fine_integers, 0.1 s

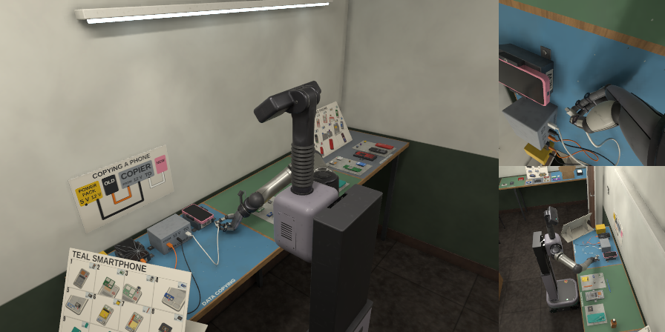R 506 -26 55, 56 83 0, 0 0 -100, 3, tips 12 30 104, 20 45 105, 5 46 105, -8 36 47. Base. Camera -445 719 917, 63 -64 -44, -73 -68 -5
50589,-2559,5453,-15224,4678,-4638,266,1192,2999,10429,2017,4456,10502,482,4595,10480,-817,3568,4696,0,0,0

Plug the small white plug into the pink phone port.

50792,-2430,5315,-15254,4658,-4457,0,1349,4219,10020,1853,3852,10251,457,4166,10268,-813,3491,4764,4,8,0
